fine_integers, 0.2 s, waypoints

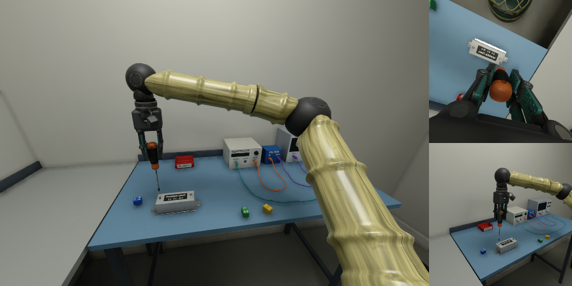R 647 105 248, 0 3 -100, -8 100 3, 31. Base. Camera 142 -17 482, 91 -17 -39, -18 -98 0
64669,10484,24796,1189,-31369,-397,3091,0,0,0

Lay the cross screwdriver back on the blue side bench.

67475,9026,24378,-3994,-30987,-1976,2173,-7,1,-3
